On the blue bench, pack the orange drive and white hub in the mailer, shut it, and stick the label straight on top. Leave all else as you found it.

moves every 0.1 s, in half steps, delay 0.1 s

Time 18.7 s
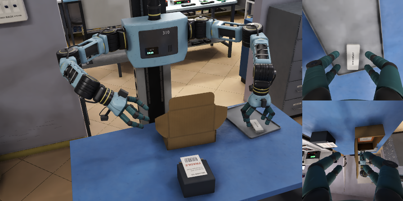C530 R484638467579561503497500600053t519465631i519535631m481535631r481465631e408606535 L599675499500600500600500508054t519535631i519465632m481465632r481535631e611607574

L499512502t500497500i500503499m500503499r500497499
Lt500494499i500511498m500510498r500490498
Lt500497499i500504499m500504499r500496499
Lt500500501i500501500m500501500r500500501
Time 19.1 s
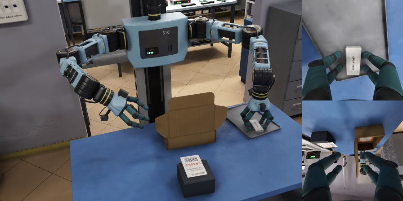C530 R484638467579561503497500600053t519465631i519535631m481535631r481465631e408606535 L599678499500600500600500507046t519531631i519469631m481469631r481531631e610608574

Lt500502501i500497501m500497501r500503501
Lt500490501i500510501m500510501r500491501
Lt500496499i500505499m500505499r500494499
Lt500491498i500512497m500512497r500487497
Lt500488496i500518494m500518494r500482494
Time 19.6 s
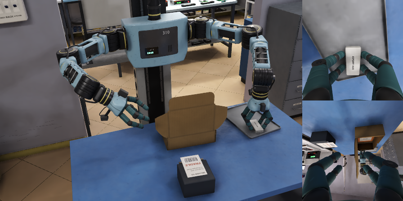C530 R484638467579561503497500600053t519465631i519535631m481535631r481465631e408606535 L599678499500600500600500507033t519525631i519476631m481476631r481524631e610608574

L499486502i500517495m500517495
L501462503
L495430502500498500500i500515496
L484402502e499458502
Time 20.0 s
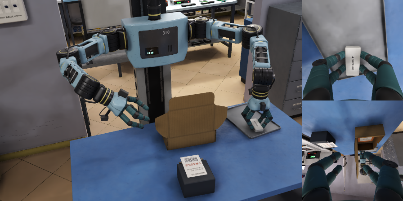C530 R484638467579561503497500600053t519465631i519535631m481535631r481465631e408606535 L599675499500600500600500507030t519523630i519477630m481477630r481523630e611606574

L451402500500496500500
L406426500500496500500
L368456498500494500500
L349474497500494500500e453482456
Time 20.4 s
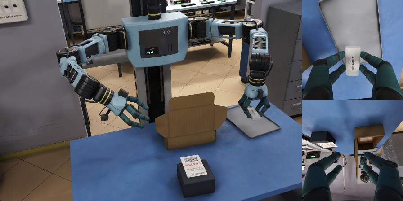C530 R484638467579561503497500600053t519465631i519535631m481535631r481465631e408606535 L589660499500600500600500509030t519523630i519477630m481477630r481523630e609600572

L343484495499494502500
L340488492499494502500
L341490485499494502500
L341494479e401500436
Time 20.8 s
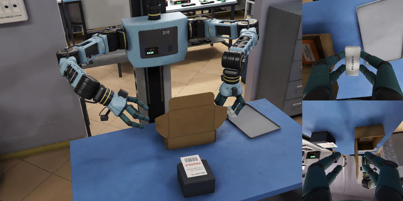C530 R484638467579561503497500600053t519465631i519535631m481535631r481465631e408606535 L563657497501600500599499513030t519523630i519477631m481477630r481523630e598598563

L347496475499494502500e392500441
L355498476e387504448
L375500479499494502500e394508459
L401500483e408506471
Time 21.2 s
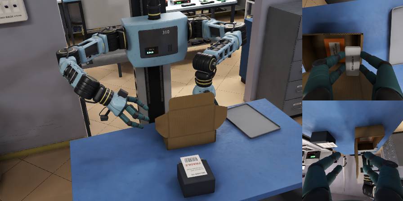C530 R484638466579561503497500600053t519465631i519535631m481535631r481465631e408605535 L537657493501600500599499516030t519523630i519477631m481477630r481523630e580598554

L433500489
L465498495
hold
hold
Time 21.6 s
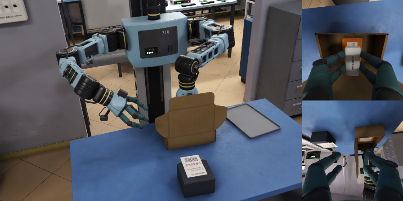C530 R483638466579561503497500600053t519465631i519535631m481535631r481465631e408606535 L526657491500600500599500517030t519523630i519477631m481477630r481523630e572598552

hold
hold
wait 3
L506500502
hold
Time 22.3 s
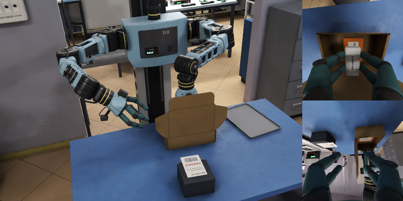C530 R484638466579561503497500600053t519465631i519535631m481535631r481465631e408606535 L526657490500600500599500517030t519523630i519477631m481477630r481523630e572598552

hold
hold
hold
L500514504
L502532507
